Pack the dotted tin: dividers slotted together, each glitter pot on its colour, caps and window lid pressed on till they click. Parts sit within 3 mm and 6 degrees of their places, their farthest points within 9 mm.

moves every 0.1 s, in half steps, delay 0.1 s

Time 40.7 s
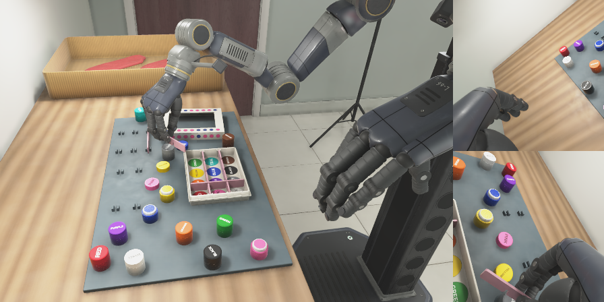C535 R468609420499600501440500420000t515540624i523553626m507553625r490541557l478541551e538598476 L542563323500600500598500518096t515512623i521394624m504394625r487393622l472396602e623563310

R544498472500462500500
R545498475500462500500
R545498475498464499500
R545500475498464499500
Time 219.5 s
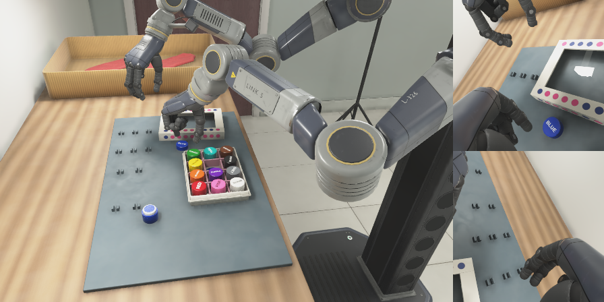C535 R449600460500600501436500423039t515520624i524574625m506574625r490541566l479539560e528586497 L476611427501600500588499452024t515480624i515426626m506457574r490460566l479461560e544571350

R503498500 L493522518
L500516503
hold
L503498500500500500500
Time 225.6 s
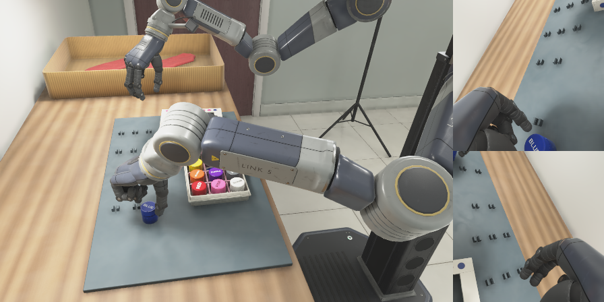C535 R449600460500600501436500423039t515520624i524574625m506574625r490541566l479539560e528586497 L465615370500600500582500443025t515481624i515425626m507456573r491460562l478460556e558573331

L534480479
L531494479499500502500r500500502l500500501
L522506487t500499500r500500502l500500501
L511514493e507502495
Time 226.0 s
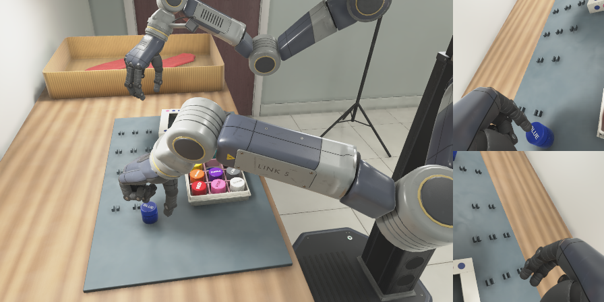C535 R449600460500600501436500423039t515520624i524574625m506574625r490541566l479539560e528586497 L470612366499600500582501443025t515481624i515425626m507456574r491460565l478460558e563574327

L506516500l501501501
L504516498
L505522497
L505526497
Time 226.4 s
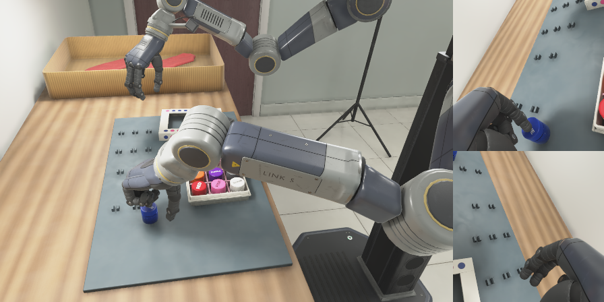C535 R449600460500600501436500423039t515520624i524574625m506574625r490541566l479539560e528586497 L471614366498600500582502443024t515480624i515426625m507456574r491460566l479461559e565575326

L505532497
L505532497i501501500
hold
L504518498
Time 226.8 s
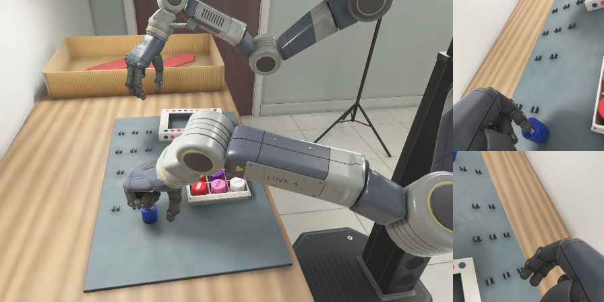C535 R449600460500600500436500423039t515520624i524574625m506574625r490541566l479539560e528586497 L471614366496600501582504443024t515480624i515426625m507456574r491460566l479461559e565576327

L503506500
L502494501
L500482503
L489478509
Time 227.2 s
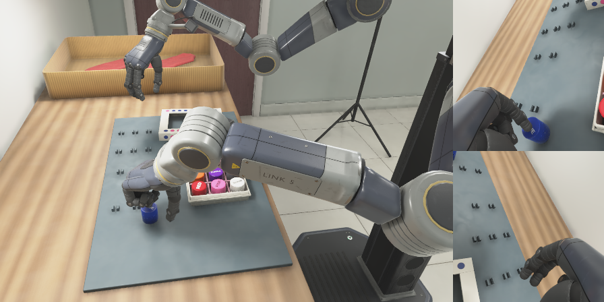C535 R449600460500600501436501423039t515520624i524574625m506574625r490541566l479539560e528586497 L471614366499600500582501443024t515480624i515426625m507456574r491460566l479461559e565575327

L479480519
L475490521
L476494519
L487498510
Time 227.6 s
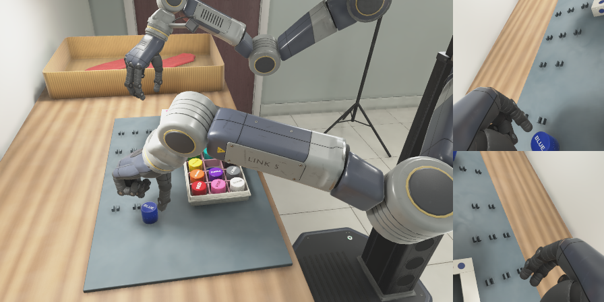C535 R449600460500600501436500423039t515520624i524574625m506574625r490541566l479539560e528586497 L466611369500600500582500443024t515480624i515426625m507456574r491460566l479461559e560572329

L497498503
hold
hold
L503512500
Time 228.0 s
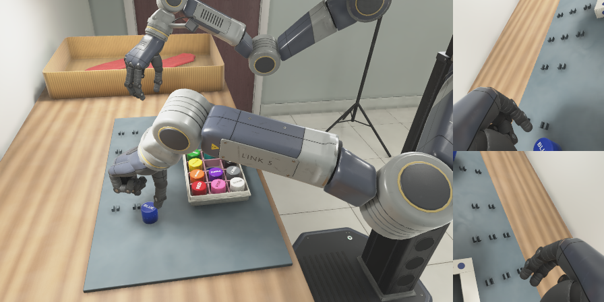C535 R449600460500600501436500423039t515520624i524574625m506574625r490541566l479539560e528586497 L465610370500600500582500443024t515480624i515426625m507456574r491460566l479461559e558571330

L503524500e500504503
L503526500
L504522498t500496500i499504500
L503516500t500495500
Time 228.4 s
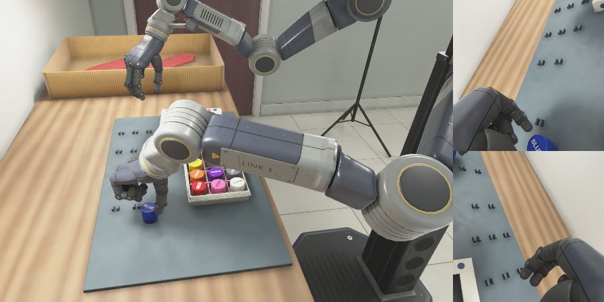C535 R449600460500600501436500423039t515520624i524574625m506574625r490541566l479539560e528586497 L465615370500600500582500443024t515480624i515426625m507456574r491460566l479461559e558572331

Lt500495500i500504500
Lt500495500i500505500
Lt500496500i500505500
Lt500501500i500505500
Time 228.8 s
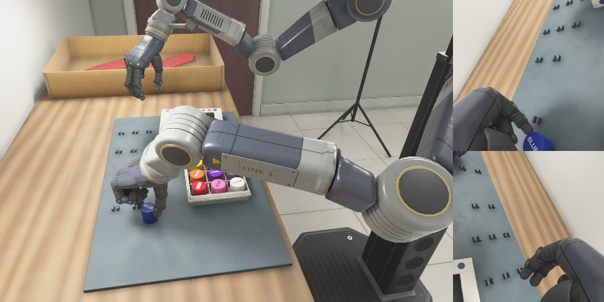C535 R449600460500600501436500423039t515520624i524574625m506574625r490541566l479539560e528586497 L465617370499600500582500443016t515475625i515431625m507456574r491460566l479461559e559574331

Lt501497499i501503499
Lt501492498i501507498m500500498r499500498l500500498
L503500500t501486497i501510497m500500497r500500497
Ll501500497
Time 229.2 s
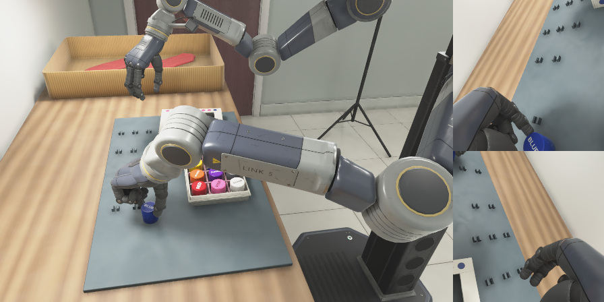C535 R449600460500600501436500423039t515520624i524574625m506574625r490541566l479539560e528586497 L465617370499600500582500443015t515475624i515433625m507456573r490460565l479461559e559574331

Lm500500497r500500497
Li502511497m500500497r500500497l501499497
L502496501m500500497
L503486503m500500497r500500497l500500498
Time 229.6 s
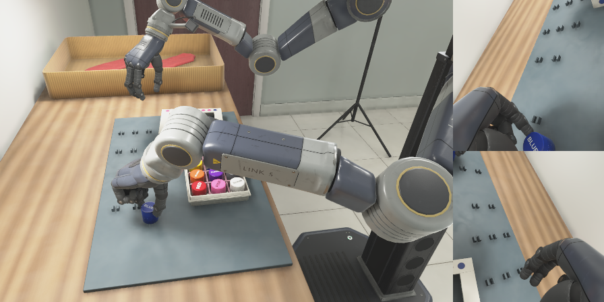C535 R449600460500600501436500423039t515520624i524574625m506574625r490541566l479539560e528586497 L465617370499600500582500443014t515474624i515433625m507456569r490460561l479461555e559574331

L506472505m500500497r500500497l500500498
L516456516
L525448532m500500497r499499498l500499498
L542456553
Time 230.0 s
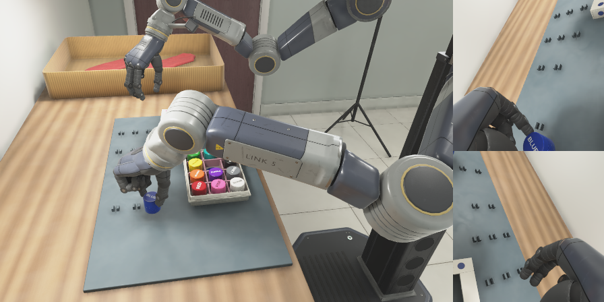C535 R449600460500600501436501423039t515520624i524574625m506574625r490541566l479539560e528586497 L467610372499600500582500443014t515474624i515433625m507456566r491460558l479460553e559572330

L554472569500500497500e506496492
L560488574m500499498r500499499l500499499e507502495
L560496574e506508500
L561500577e502512504
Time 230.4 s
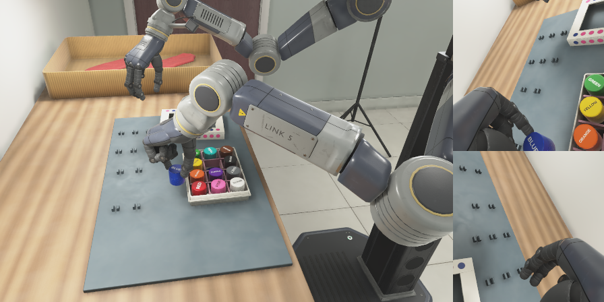C535 R449600460500600501436500423039t515520624i524574625m506574625r490541566l479539560e528586497 L478605387500600499582500443015t515474624i515433625m507455563r490459557l478459552e561571328

L559500576500500500500r500499499e498514509
L554502569e494510510
L548504558
L533508541
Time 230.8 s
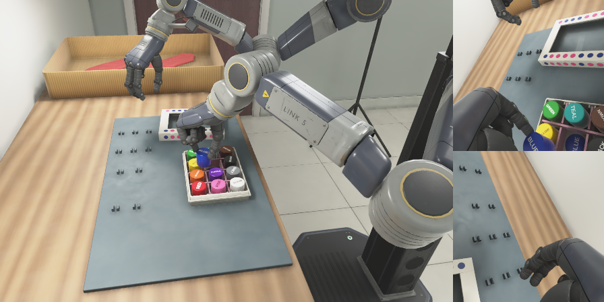C535 R449600460500600501436500423039t515520624i524574625m506574625r490541566l479539560e528586497 L490605402500600499582500443015t515474624i515433625m507455563r490458556l478459551e561574329

L521508525
L509504511
hold
L503500500
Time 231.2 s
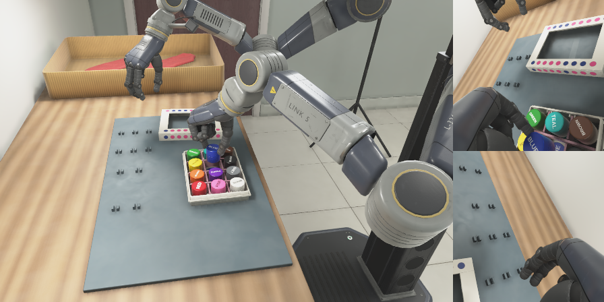C535 R449600460500600501436500423039t515520624i524574625m506574625r490541566l479539560e528586497 L494607407500600499582500443015t515474624i515433625m507455563r490458556l478459551e560575331

hold
hold
L500512500
L500528500
L501534498
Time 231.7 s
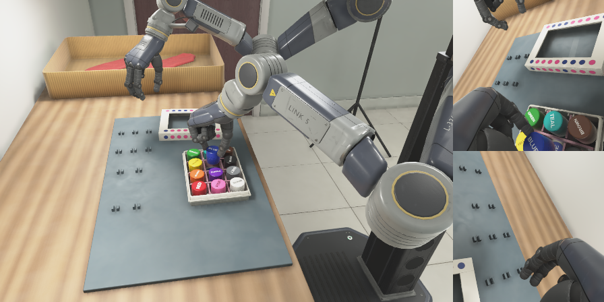C535 R449600460500600501436500423039t515520624i524574625m506574625r490541566l479539560e528586497 L494609407500600499582500443015t515474624i515433625m507455563r490458556l478459551e560576331

L501532498t501491498i501508498r500499500
L502524501t500497499i500503499
L502512501t500501500i500499500r500501500
L503504500t500502500i500498500r500501500
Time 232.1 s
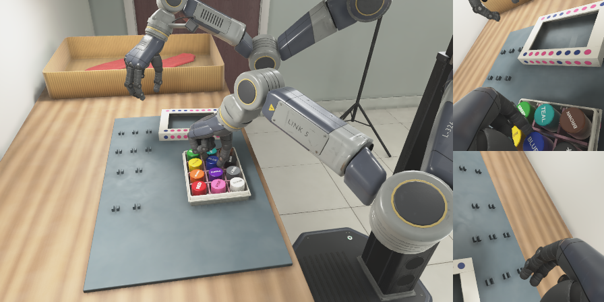C535 R449600460500600501436500423039t515520624i524574625m506574625r490541566l479539560e528586497 L494615407500600500582499443016t515474624i515432625m507455563r490457556l478459551e562580332

Lt500503500i500497500
Lt500504500i500496500
Lt500505500i500496500m500501505r500501504l500500503
Lt500503500m500501506l500501503
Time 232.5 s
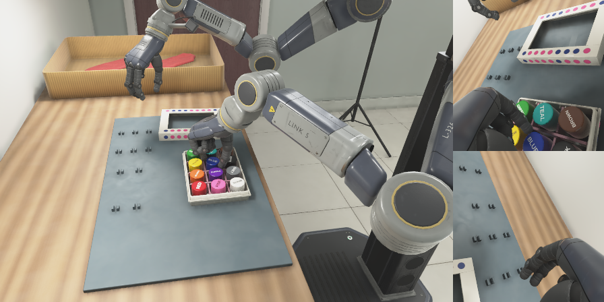C535 R449600460500600501436500423039t515520624i524574625m506574625r490541566l479539560e528586497 L494616407500600499582500443021t515478624i515429625m507455563r490459556l478459551e563580332

Lm499500506r500501507l501502506
Rt500496501i499505501m500496498 Li500499500m499500506
Rt500487502i497515502m499483487 Lm499500505r500500504l500500503
Rt500476500i495525500m499471467 Lm500500502l500500502
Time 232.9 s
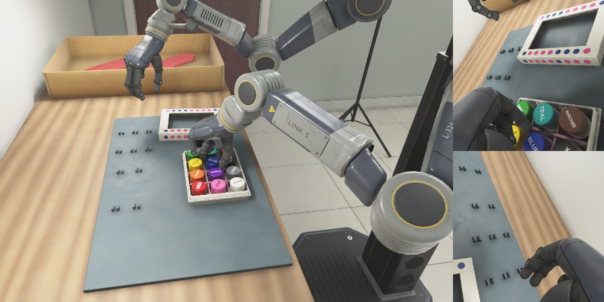C535 R449600460500600501436500423040t515519625i524575626m506573625r490541566l479539560e528586497 L494616407500600499582500443024t515480624i515427625m506456570r490460563l479461557e563580332

Rt501473498i495526497m500475458 Lm500500502r500500502l500500502
Rt501480497i494517496m501487464
Rm501497484
Rm501499494 Lm500500501
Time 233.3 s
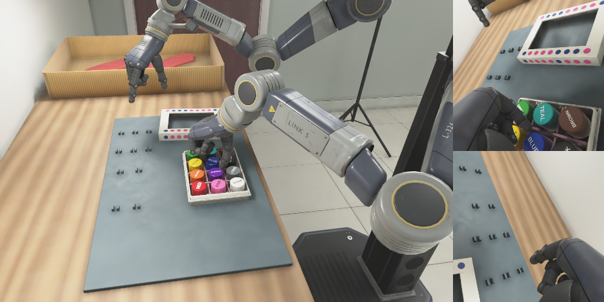C535 R449600460500600501436500423069t515490624i517604624m506544579r490541566l479539560e528586497 L494616407500600499582500443024t515480624i515426625m506456573r490460566l479461559e563580332

Rm500500497
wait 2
Rm500500499
hold
R504500501498498499500t500511501i500487502 L502494501
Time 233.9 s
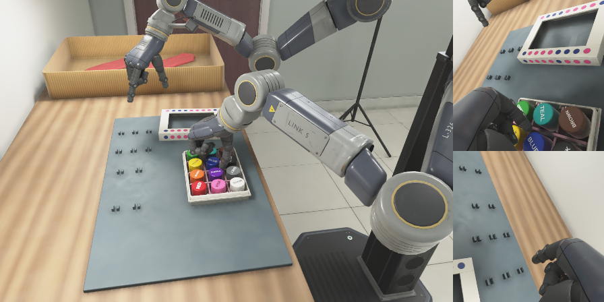C535 R449600460500600501436500423071t515488623i515605623m506544575r490541566l479539560e528586497 L494616407500600499582500443024t515480624i515426625m506456574r490460566l479461559e563580332

R511506509492492494500t500516501i500482502 L502480501500498500500e491486498
R517514517488486487500t500515501 L502470507503494500500t500507500i500493500e487482500
R520522522485482480500t500505500i500494500 L500472521504482498500t500514500i500487500
R522530524484478476500t500502500i500499500 L501480533507472495500
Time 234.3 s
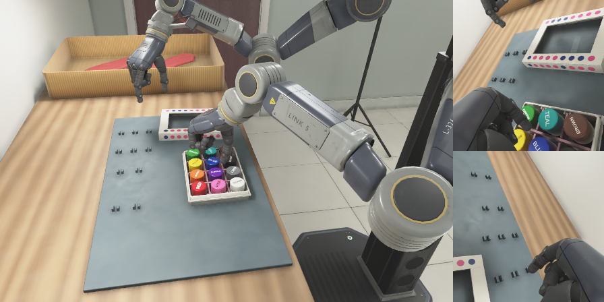C535 R451602462505600496441500419049t515502624i515589625m506543574r490541566l479539560e528586498 L494612408500600500583500445026t515481624i515425625m506456574r490460566l479461559e561578332

R523538525485478474500t500502500i500499500 L502490538509466495500
R522540521487480478500 L501496540510466498500
R517534511493488486500 L501498540510466498500
R509526505498494493500 L502500538510466498500
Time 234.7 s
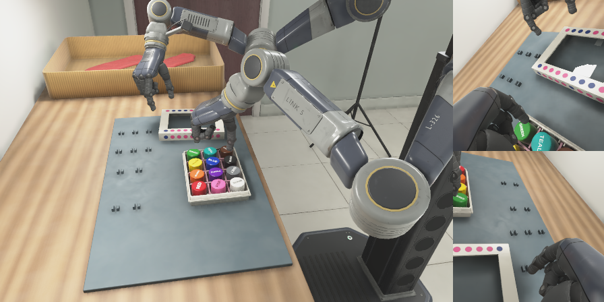C535 R456610466525596486455499411045t515505624i515587625m506543574r490541566l479539560e526582499 L493609417502600508595500469044t515494624i515413625m506456574r490460566l479461559e556579338

R507512501 L503500537510466498500
R503502500 L502498538510466498500e479508537
L503500539510466501500e478504539
L503500539510466501500
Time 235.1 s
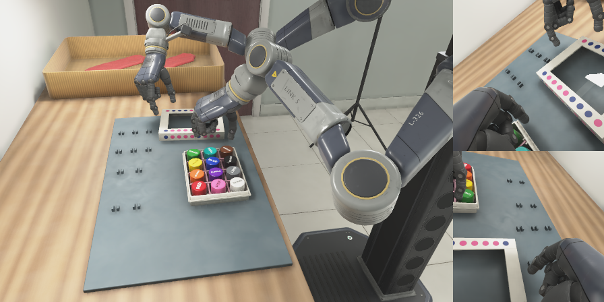C535 R457613467528595486457500410045t515505624i515587625m506543574r490541566l479539560e526582499 L494609426501599516600500494045t515494624i515413625m506456574r490460566l479461559e552582346

L503500539510466501500
L502500538509466502500
L503500537510466503500
L505502538510466503500
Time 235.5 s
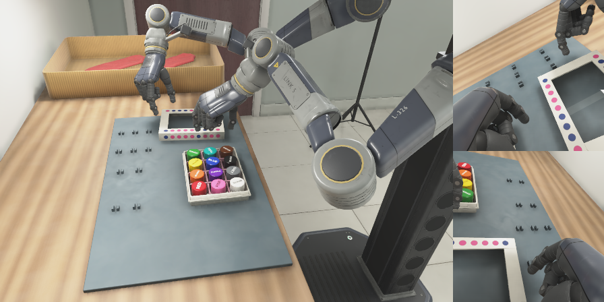C535 R457613467528595487457500410045t515505624i515587625m506543574r490541566l479539560e526582499 L494610435495597522598500520045t515494624i515413625m506456574r490460566l479461559e548584356

L503504539510466503500
L504508535507470504500e489502548
L503516524506478502500e494502532
L501516514503486503500
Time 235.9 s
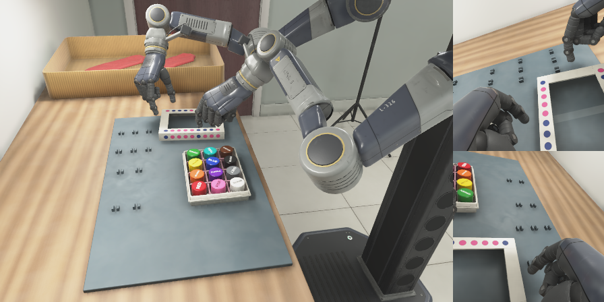C535 R457613467527595487457500410045t515505624i515587625m506543574r490541566l479539560e526582499 L494611443487595527591500542045t515494624i515413625m506456574r490460566l479461559e546585367

L503508505502494501500
hold
hold
R504512498 L503514497
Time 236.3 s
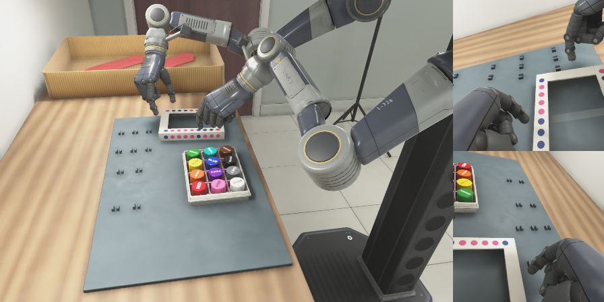C535 R457613467527595487457500410045t515505624i515587625m506543574r490541566l479539560e526582499 L494613444485595527589500546045t515494624i515413625m506456574r490460566l479461559e546586370

R504526498498500499500 L503528497
R504530498 L503532497
R503526497t500503500i500496500 L501526498500502500500t500495500i500505500
R503516497t500511500i500488500 L503518497t500487500i500513500
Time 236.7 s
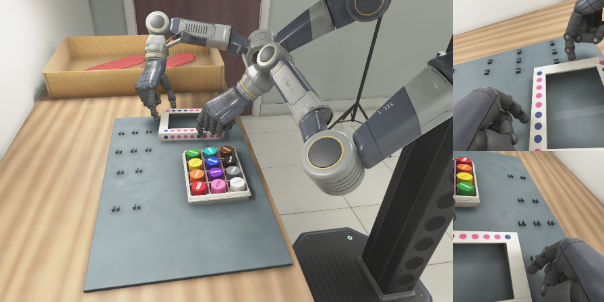C535 R457618467528595486457499410045t515505624i515587625m506543574r490541566l479539560e527583499 L494619444486595527589500546045t515494624i515413625m506456574r490460566l479461559e548588369

R504506498i500488500 L501508498500500500500t500492500i500509500
R503500500t500510500i500495500 Li500504500
Rt500501500 Lt501493499i501505499m500500497r500500497l500500497
Rt500504499i501494499m500500498r500500498l500500498 Lt501491499i501507499
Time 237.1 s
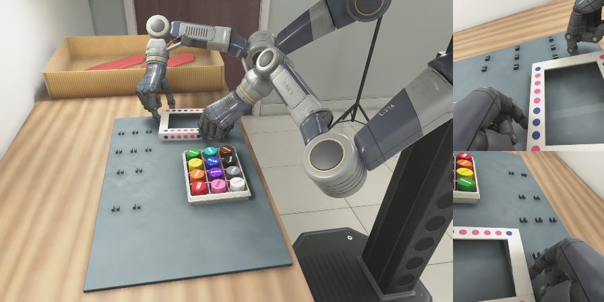C535 R457620467528595486457499410033t515513625i515580626m506543574r490541566l479539560e527584498 L494621444486595527589500546033t514487624i515422625m506456574r490460566l479461559e549589369

Rt501506499i501490499m500500497r500500497 Lt501489499i501509499m500500497l501500497
R503496497m500500497l501500497 L501496498t501489499i501509499m500500497r500500497l501499498
R505482497t501511499i501489499m500500497r500500497l501501497 L501482496t501489499i501509499m500500497l501499498
R509466495500504500500t501512499m500500497r500500497 L501464490500504500500t501489499m500500497r500500497l500500498
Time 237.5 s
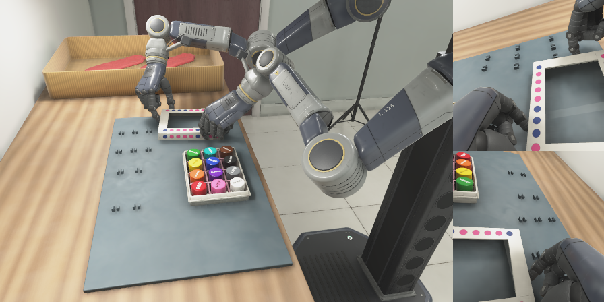C535 R457620467528595486456500410033t515512624i514577625m506544571r490541564l479539557e527584498 L494620444486595527589500546028t515483624i515426625m506456570r491460562l479460556e549589369

R516452490500514500500m500500497l500500498 L499450473502514501500m500500497r500500497l500500498e494482464
R525448482500524500500i502490499m500500497r500500497l500500498 L497446453502526501500m500500497l500500498
R533458476500532500500t501510499m500500497l500500498 L496458439500534500500m500500497r500499497l500499498
R537474471501536498500 L493472434500538500500
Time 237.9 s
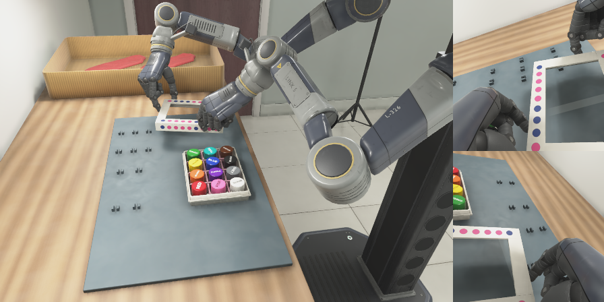C535 R460610465525595482445499417030t515514624i514576625m506544568r490541560l479540554e530588499 L494611437490595529594500534027t515483624i514427625m506456566r491460559l479460553e548587362

R540486471500536497500m500500497r500501497l500501498 L490484434502540501500m500499497r499499498l500499498e538496420
R541494469498536499500 L490492434502540501500
R544498466498538499500 L490496437502540501500
R545498465500538500500m500501498r499501499l500501499 L491498440502540501500r500498499
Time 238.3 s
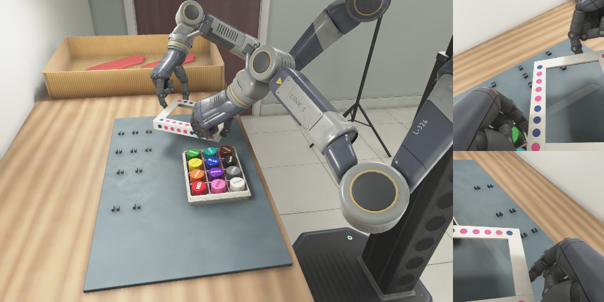C535 R467608459520595476423500436030t515514624i514575625m506544565r491541557l479541552e539598497 L492608422499595531600500506027t515483624i514427625m506455563r490459556l478459551e556586345

R546498463500536500500 L488498443500538500500
R546498460498536499500 L488498446500538500500
R548498459498536499500r500501499 L487496447502540501500
R549498457500536500500 L488496448502540501500e510478472
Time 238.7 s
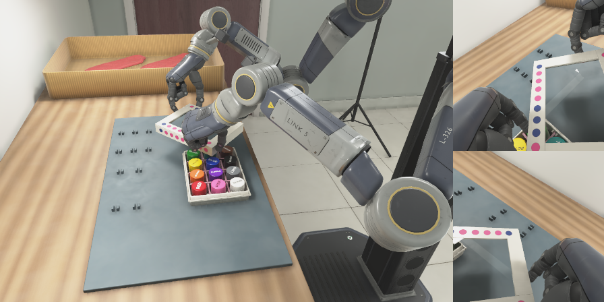C535 R476608451512595471408500460030t514515624i514575625m506545563r490542557l478541551e550607492 L489609409507595529598499478027t515483624i514427625m506455563r490457556l478459551e563584335

R550498456500538500500 L489496451502540501500
R550498453498538499500 L487496453502540501500
R550498450498536499500 L486498457502540501500
R550500450500536500500 L488498461500540500500
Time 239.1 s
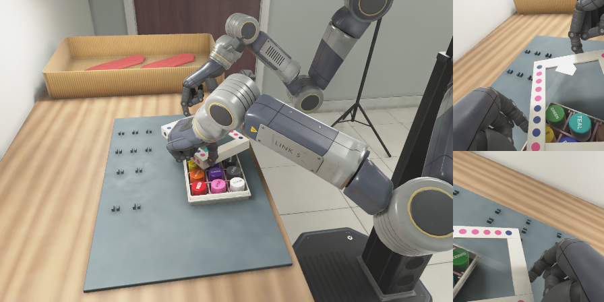C535 R485608442504595469401500488030t514515624i514575625m506545563r490543556l478541551e560612487 L486608398515595527587500451026t515482624i514427625m506455563r490457556l478459551e564581330

R551500449500538500500 L490498463501540498500
R551498446500538500500 L490498465503540500500
R549500442500538500500 L491500467502540501500
R548502443500536500500 L492500469502538501500
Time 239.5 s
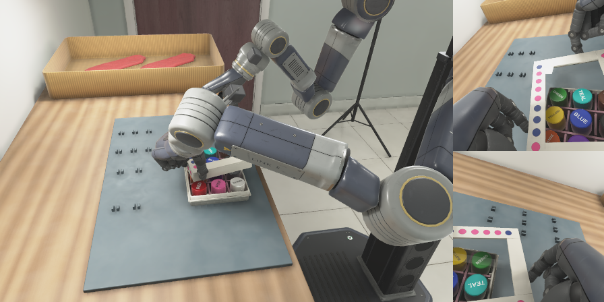C535 R495608432495595470401500516029t514515624i514574625m506545563r490543556l478541551e565614483 L484609389522595522570500429026t515482624i514427625m506455563r490457556l478459551e560577332

R540506453498528499500e487494481 L495504478500532500500
R527508465497520500500 L497508487500522500500
R514506483499510502500 L501506498500512500500
R506500492
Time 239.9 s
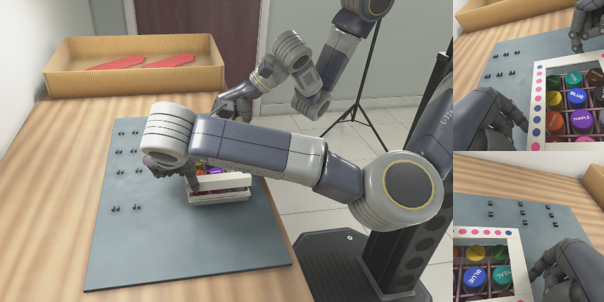C535 R502610423489595471406500535029t514515624i514574625m506545563r490543556l478541551e563614479 L482611383526595517555500417026t515482624i514427624m506455563r490457556l478459551e555573335

R503498497 L503496505
hold
hold
R500504500 L505502507499500502500
R500508500497496500500 L506504508
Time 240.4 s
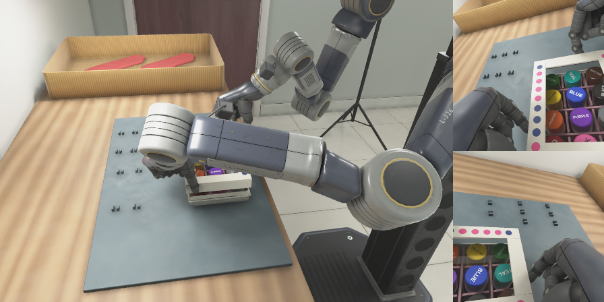C535 R502610423489595471406500535029t514515624i514574625m506545563r490543556l478541551e563613478 L482610383526595517554500416026t515482624i514427624m506455563r490457556l478459551e555573335

R502512501 L506508508
R501512498 L505512507500500500500
R501512498 L505512507
R501510498 L503510505
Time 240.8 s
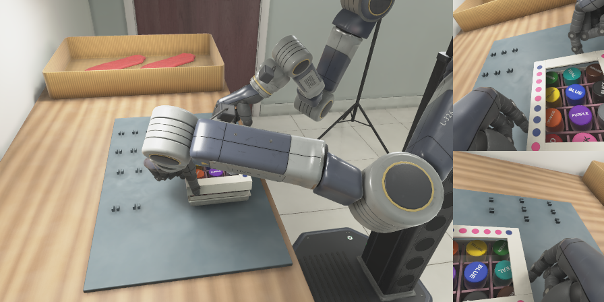C535 R502612423490595470406500534029t514515624i514574625m506545563r490543556l478541551e566614480 L482612383526595516555499416026t515482624i514427624m506455563r490457556l478459551e555574335

R501508498t503509500 L503508505
R501508498 L505506507
R501506498 L505506507
R500502497 L503504505
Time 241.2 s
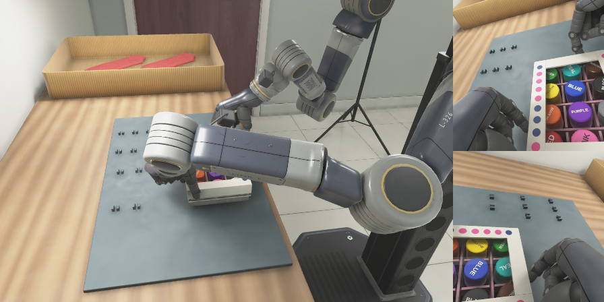C535 R502615423490595470406501534029t514515624i514574625m506545563r490543556l478541551e568615480 L482615383526595516555499417026t515482624i514427624m506455563r490457556l478459551e556575335

R500500497
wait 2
R501500498t501504500i500496500 Lt501492499i501504500m500500501r500500501l500500501
Rt499500500i500499500 L505500507t501499500i501497501m500501505r500501504l500500503
Rt500498500i500502500 Lt501507500i501490501m500501509r500502508l501502507
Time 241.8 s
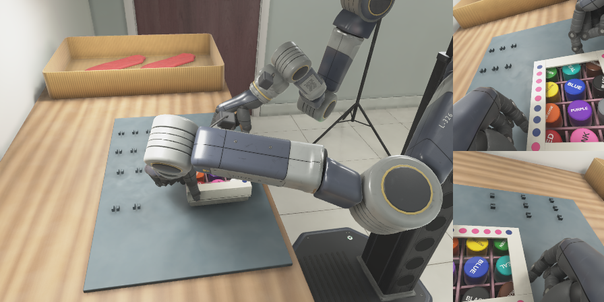C535 R502615423490595470406500534030t514515625i514575625m506545563r490543556l478541551e568615481 L482615383526595516555499417027t515482624i514427625m506455563r490457556l478459551e556576335

R501498498t501497500i501503500 L503496505t501510500i501487500m500499508r500501506l500502504e497492497
R501494498t501496500i501504500 L503492505t500510500i500488500m500500506r500501503
R500486500t501493500i501509500m500499503r500499502l500499501 L502484501i500492500m500500504r500500502l500500502
R502474501t500495500i501510500m500500506r500499504l501497503 L503474500t500502500i500498500
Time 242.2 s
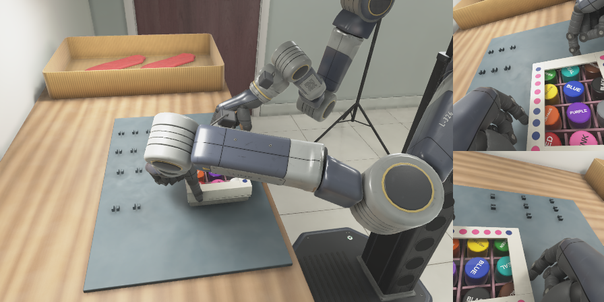C535 R502615423490595470406500534035t514511625i514579625m506545563r490543556l478541551e568615480 L483615384526595516555499416043t515492624i515414625m506456572r490459563l478461556e556575335

R507468501i501509500m500500506l500498505 L505468497i500501500r500500502
R528474495i500503500m500500506r500499506l500499503 L516474477t500499500r500500502l500500502
R546482489i500499500m500500505l500500502 L529484459
R553492487m500499505r500499505l501500502 L533494455r500501501
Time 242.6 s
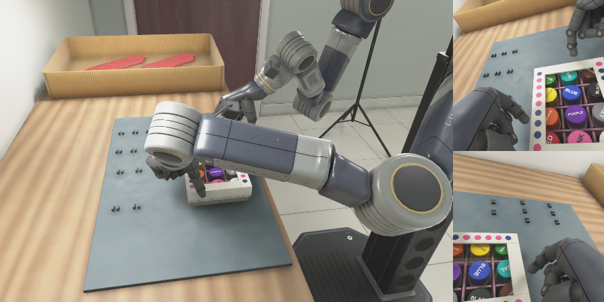C535 R506609422490595470406500534044t514507625i515588625m506544570r490541562l478539555e565614479 L485609380526595516555499416043t515493624i515413625m506456574r490459565l478461559e557573333

R549500489r500499503 L528500461
R532508493r500500502 L518508476l501500500
R515512497r500500501l500500502 L509512489
R506514500 L504514498
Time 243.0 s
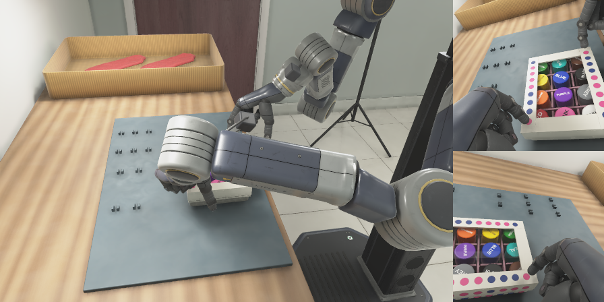C535 R514610419489595470406500534043t514507625i515586625m506543574r490540566l479539557e567615478 L490610373526595516555500416043t515493624i515413625m506456574r490460566l479461560e562575329

R503514503l500500502 L503512500
R503514503 L503512500e501498498
R504514501 L504516498
R503514500 L503518500i500501500
